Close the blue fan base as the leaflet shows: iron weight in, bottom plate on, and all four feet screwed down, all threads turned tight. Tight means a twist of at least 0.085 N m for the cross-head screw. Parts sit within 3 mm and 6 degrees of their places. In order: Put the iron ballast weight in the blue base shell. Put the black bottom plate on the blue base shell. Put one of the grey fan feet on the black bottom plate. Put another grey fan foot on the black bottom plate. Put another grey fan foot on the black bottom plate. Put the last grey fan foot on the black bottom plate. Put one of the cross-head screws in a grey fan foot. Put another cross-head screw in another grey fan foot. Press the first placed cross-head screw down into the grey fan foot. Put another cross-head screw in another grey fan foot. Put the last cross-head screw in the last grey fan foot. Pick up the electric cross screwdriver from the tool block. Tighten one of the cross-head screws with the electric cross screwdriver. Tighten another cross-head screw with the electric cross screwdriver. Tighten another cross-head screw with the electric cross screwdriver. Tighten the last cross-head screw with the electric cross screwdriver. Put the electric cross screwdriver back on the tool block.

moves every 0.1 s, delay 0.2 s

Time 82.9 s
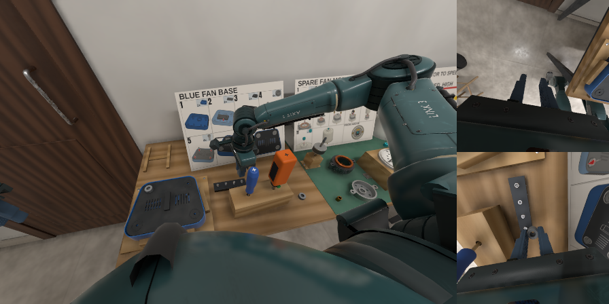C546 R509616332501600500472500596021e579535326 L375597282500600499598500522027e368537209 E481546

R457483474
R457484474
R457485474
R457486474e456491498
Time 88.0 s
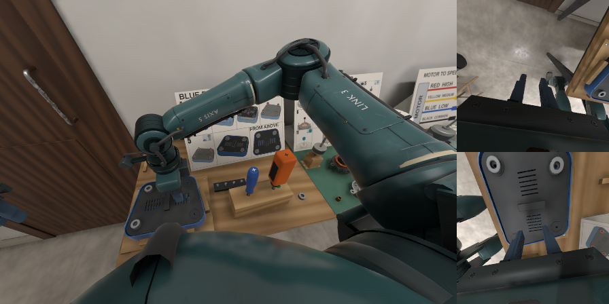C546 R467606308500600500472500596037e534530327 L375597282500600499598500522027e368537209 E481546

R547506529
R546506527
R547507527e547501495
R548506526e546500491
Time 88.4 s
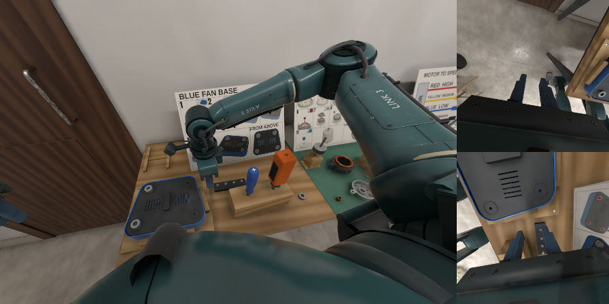C546 R487608320500600499472500596037e556531330 L375597282500600499598500522027e368537209 E481546

R547506525
R548506525
R549506524
R550507523
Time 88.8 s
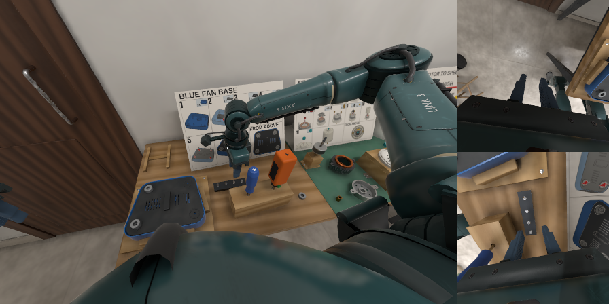C546 R508611332500600499472500596037e577532326 L375597282500600499598500522027e368537209 E481546

R549507522e536504480
R549506522
R550506522
R550507521
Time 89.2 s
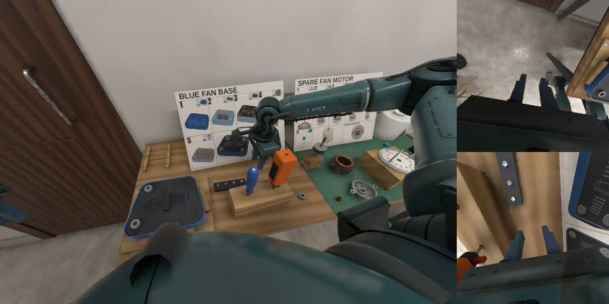C546 R530614342500600499472501596037e595535318 L375597282500600499598500522027e368537209 E481546

R550507520
R549506520
R543505518501500499500e513501486
R534504514e509500490
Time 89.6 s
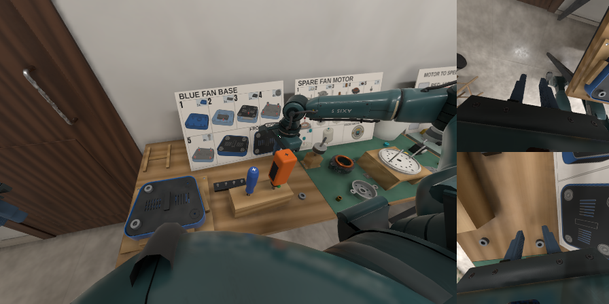C546 R552617351499600499472501596037e607539308 L375597282500600499598500522027e368537209 E481546

R521502509
R509501504
hold
hold
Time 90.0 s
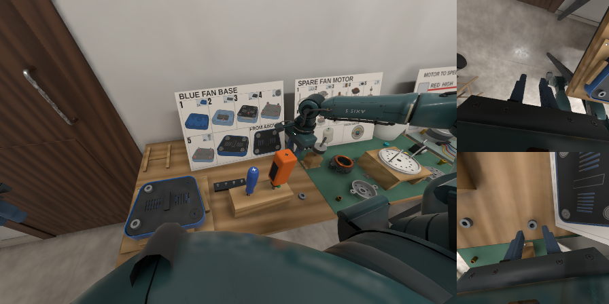C546 R565618356500600500472500596037e612540303 L375597282500600499598500522027e368537209 E481546

R500500500
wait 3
R499512499
R499524498
R500524498
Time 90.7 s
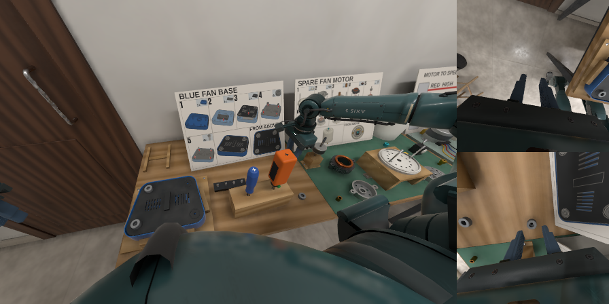C546 R565618356500600500472500596037e612540303 L375597282500600499598500522027e368537209 E481546

R500518498
R500510499
hold
hold
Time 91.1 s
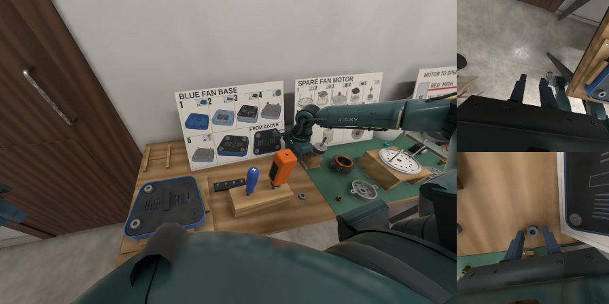C546 R564628355500600500472500596037e610542305 L375597282500600499598500522027e368537209 E481546

R500499500500500500475
hold
hold
hold
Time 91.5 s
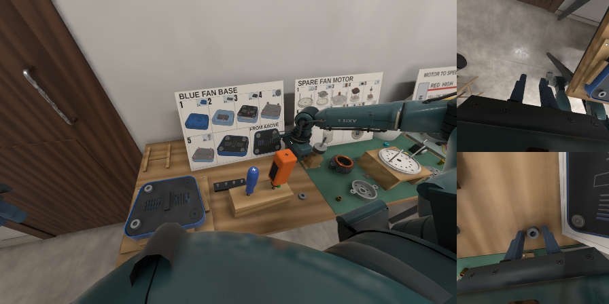C546 R564628355500600500472500596032e610542305 L375597282500600499598500522027e368537209 E481546

hold
hold
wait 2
R494490498
R486481495
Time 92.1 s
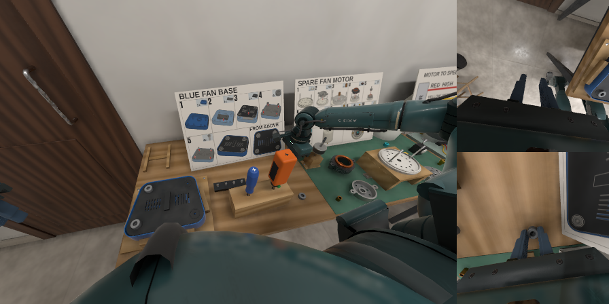C546 R564628355500600500472500596020e610542305 L375597282500600499598500522027e368537209 E481546

R470482490
R456488485
R450490483e479491520
R450491482e476491521
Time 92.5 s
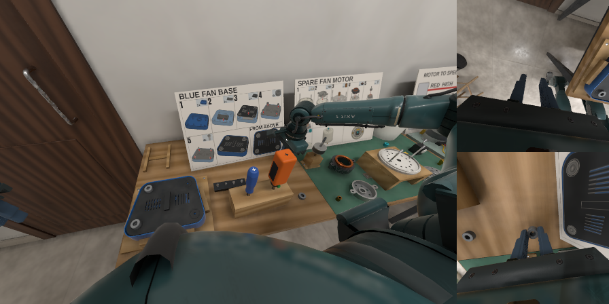C546 R555622352500600500472500596020e609541306 L375597282500600499598500522027e367537209 E481546

R450491482499500501500e473493521
R449490482e468493522
R450490483e466492521
R449490482
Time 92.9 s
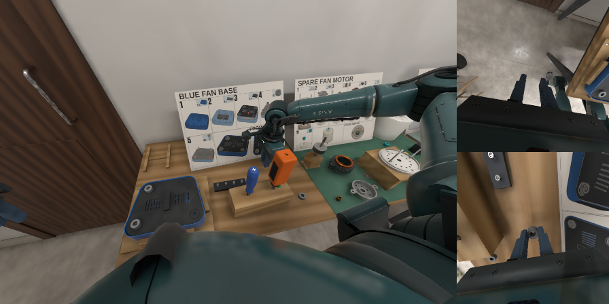C546 R533618344500600500472501596020e599537315 L375597282500600499598500522027e368537209 E481546

R449491482
R450491482
R450491482
R449490482e455492511
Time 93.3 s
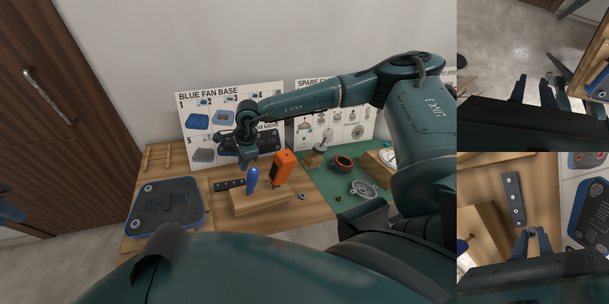C546 R511614337501600500472501596020e582534324 L375597282500600499598500522027e368537209 E481546

R450490483
R450490483
R450491483
R452492483
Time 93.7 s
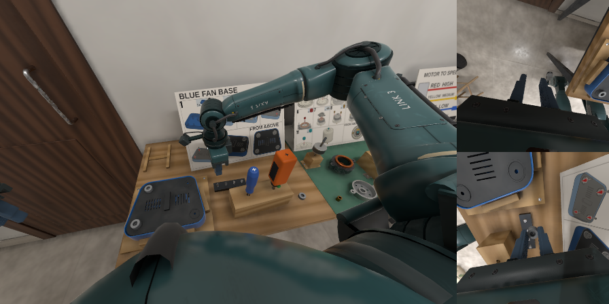C546 R489609329501600499472501596020e562532329 L375597282500600499598500522027e368537209 E481546

R458495485
R468500489
R483508494
R494513498
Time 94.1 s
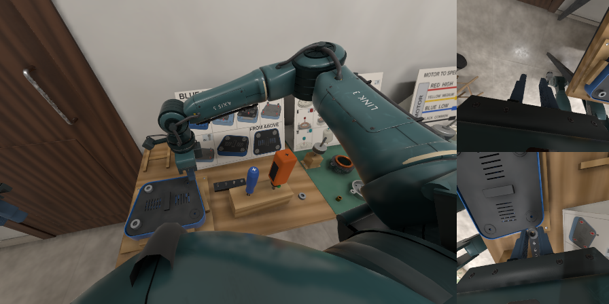C546 R469606322501600499472501596020e542532329 L375597282500600499598500522027e368537209 E481546

R499510500
hold
hold
hold
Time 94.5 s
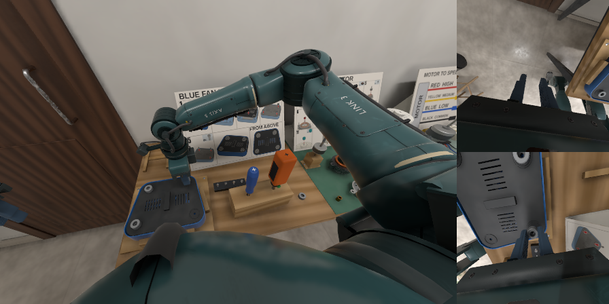C546 R466610321500600499472501596020e537534329 L375597282500600499598500522027e368537209 E481546

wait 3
R500506501
R500512502
R499512501500499500500
R499508500
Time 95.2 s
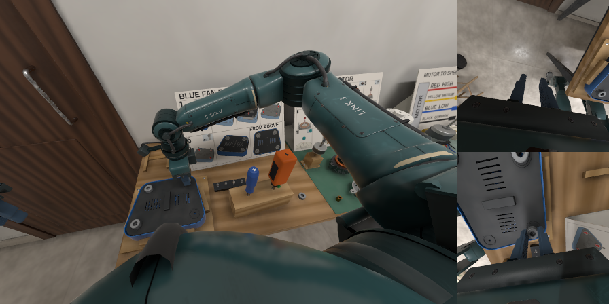C546 R466612321500600499472501596020e537535329 L375597282500600499598500522027e368537209 E481546

R500504500
hold
hold
hold
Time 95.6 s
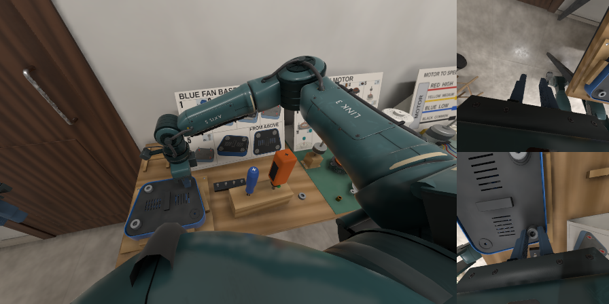C546 R466615321500600500471500596020e537537329 L375597282500600499598500522027e368537209 E481546

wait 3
R500501500500500500512
hold
R500500500
hold
R502494501500501500505e503493500
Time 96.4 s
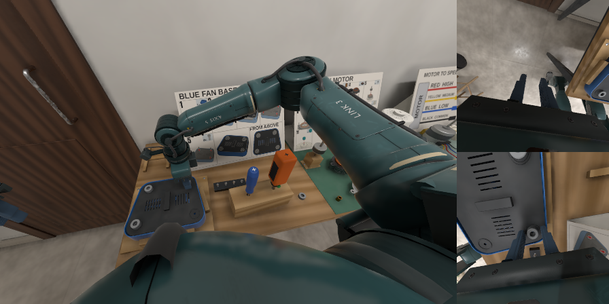C546 R466615321500600500472500596032e537537329 L375597282500600499598500522027e368537209 E481546

R505484502e507487500
R517483506500504500500
R534493512500509500500
R546501516500512500500
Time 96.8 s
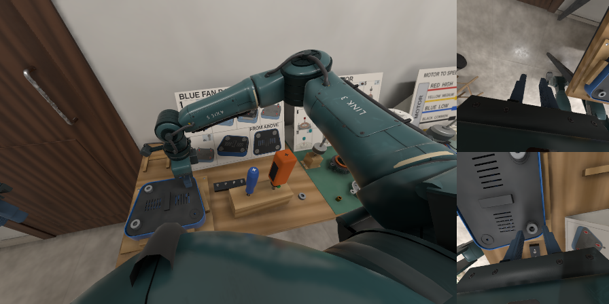C546 R468611322500600500473500596037e538535329 L375597282500600499598500522027e368537209 E481546

R550504517500513500500
R549504517500513500500
R549505518500513499500
R549504517500513499500e545497491
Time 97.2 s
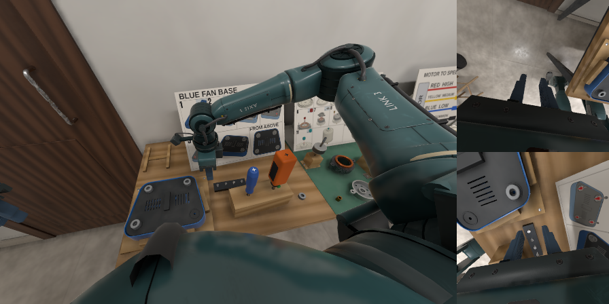C546 R487611329499600500491500600037e556533330 L375597282500600499598500522027e368537209 E481546

R550504516500514499500
R549504515500514500500
R549504514500514500500
R550503512500514499500
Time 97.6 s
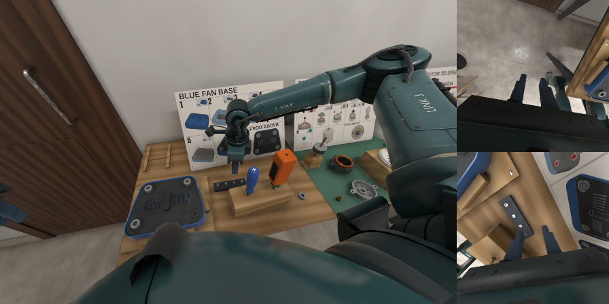C546 R509613336500600500511500599037e576532326 L375597282500600499598500522027e368537209 E481546

R551503510500513499500
R551503508500512500500e539503474
R551503504500513500500
R550503498500514499500
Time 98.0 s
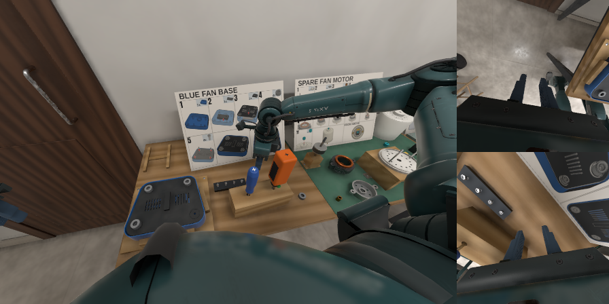C546 R531614341500600500531500595037e596535317 L375597282500600499598500522027e368537209 E481546

R547503491500515499500
R539503483500515500500
R529503479500515500500
R521503476500514499500
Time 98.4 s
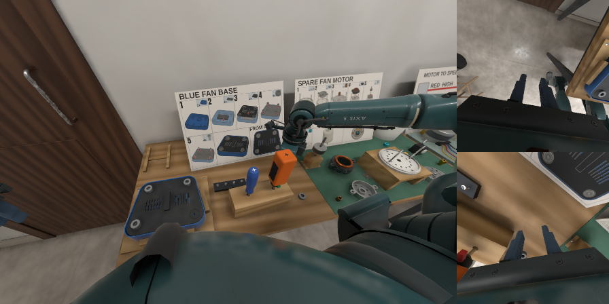C546 R552616339499600500551500586037e612538303 L375597282500600499598500522027e368537209 E481546

R516503473500513499500
R513503470499513500500
R511503469499512500500
R509503472500511500500
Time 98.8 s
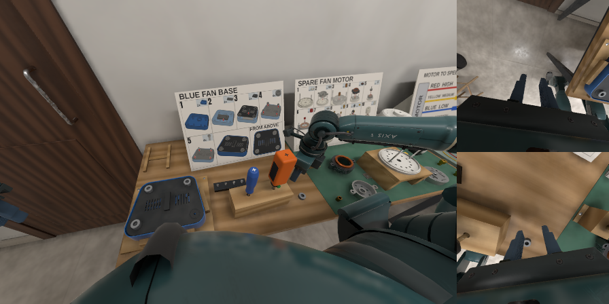C546 R561617328500600501568500573037e621543289 L375597282500600499598500522027e368537209 E481546

R508502476500510500500
R506501483500507500500
hold
hold
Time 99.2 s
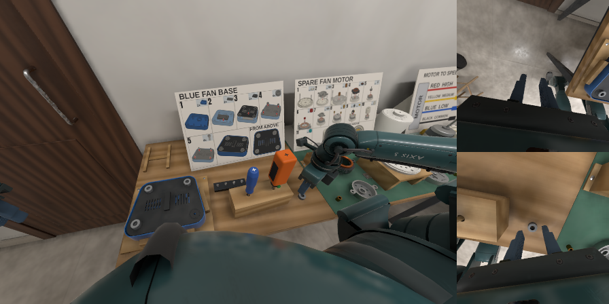C546 R565618316500600501579500561037e627547277 L375597282500600499598500522027e368537209 E481546

hold
R500500500
hold
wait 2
R500512500499500500500
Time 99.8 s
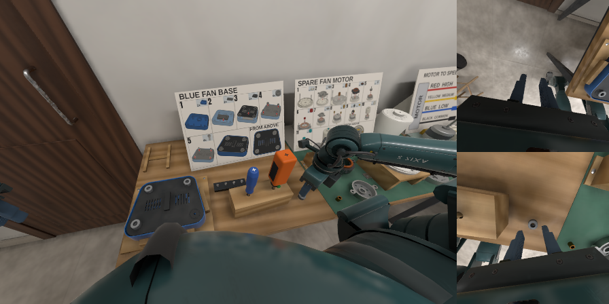C546 R566619315500600501580500561037e627548275 L375597282500600499598500522027e368537209 E481546

R500524500
R500524500
R500518500
R500510499
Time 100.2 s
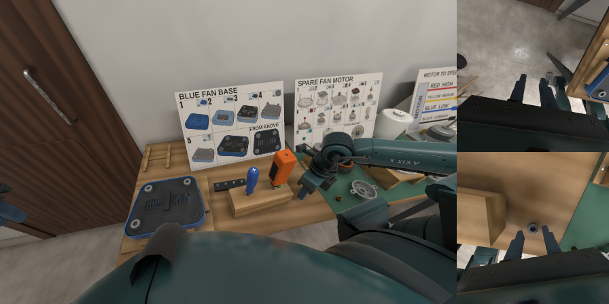C546 R566625316500600499580500561037e626547277 L375597282500600499598500522027e368537209 E481546

hold
hold
R500499500500500500475
hold
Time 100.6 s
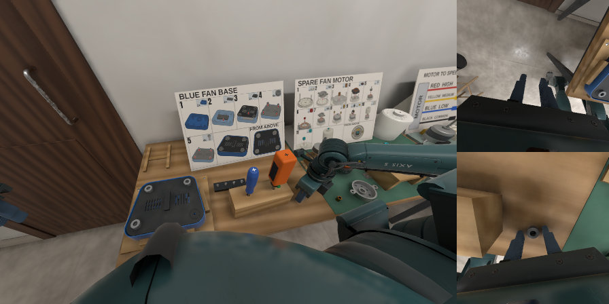C546 R566629315500600500580500560037e626547279 L375597282500600499598500522027e368537209 E481546

R500500500
hold
hold
hold
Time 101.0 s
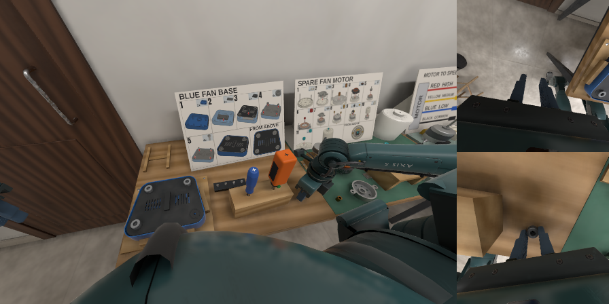C546 R566629315500600500580500560022e626547279 L375597282500600499598500522027e368537209 E481546

R497495509500497500500
R493490519500494500500
R488488531500490500500
R483488541500487500500
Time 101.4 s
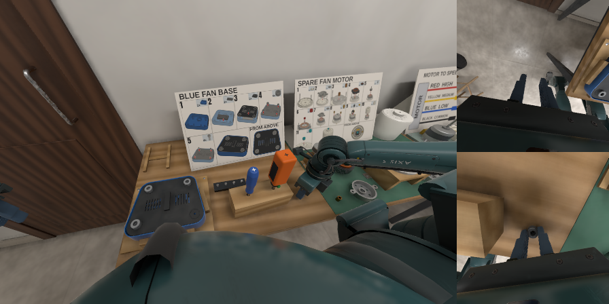C546 R565627318500600500578500563021e625547281 L375597282500600499598500522027e368537209 E481546

R477487543501486499500
R471487540501485500500
R464487529501484500500
R457487518500484500500
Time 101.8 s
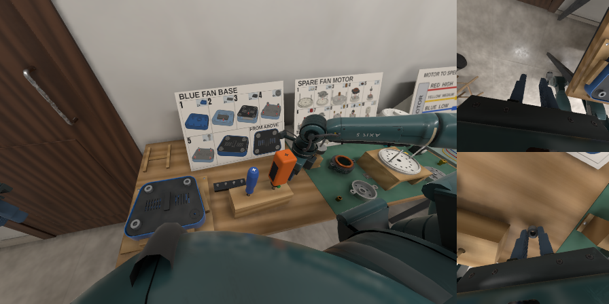C546 R556621335500600500564500577021e618543295 L375597282500600499598500522027e368537209 E481546

R453487508500484500500
R451488500500485500500
R451489493500487501500
R452490488500488501500
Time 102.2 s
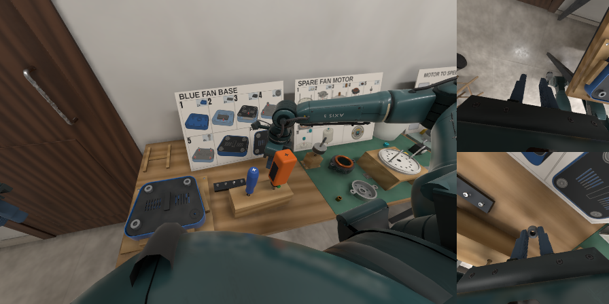C546 R537616341501600500544500590021e604539311 L375597282500600499598500522027e368537209 E481546

R453491484500488500500e464492521
R454491481500487500500e462491519
R455491477500487501500e462494516
R457492473500487501500e464494513
